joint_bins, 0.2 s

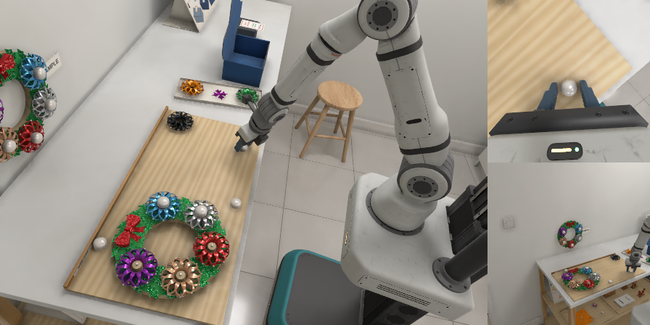R joints 11 32 125 -65 7 -98, 540 -120 827, 30 -17 -94, -50 -87 0, 41. Torso joints 477. Camera 398 684 1591, 11 -69 -72, -94 -30 14

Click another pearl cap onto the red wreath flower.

128 128 128 128 128 128 47 128
